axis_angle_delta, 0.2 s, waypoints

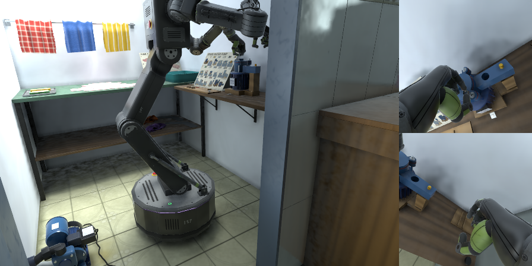R 473 -185 1036, 0 0 -100, 99 13 0, 23, tips 17 21 106, 17 73 107, 6 44 74, -10 40 66, -21 39 60. L 492 69 996, -1 1 -100, -98 -22 0, 2, tips 18 -34 106, 18 -58 108, 7 -43 69, -10 -41 62, -22 -40 56. Base. Camera -329 -1296 1027, 35 88 -32, 93 -38 -3

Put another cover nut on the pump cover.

right position: 0.0 0.0 0.0; gripper: 2.4; thumb: 0.0 0.0 0.0; index: 0.0 0.1 0.0; middle: 0.0 0.0 0.0; ring: 0.0 0.0 0.0; little: 0.0 0.0 0.0
left position: 0.0 0.0 0.0; rotation: -0.73 -0.60 -0.34 0.1; gripper: 0.0; thumb: 0.0 -0.2 -0.1; index: 0.0 0.2 -0.1; middle: 0.0 0.0 0.0; ring: 0.0 0.0 0.0; little: 0.0 0.0 0.0
base: 0.0 0.0 0.0
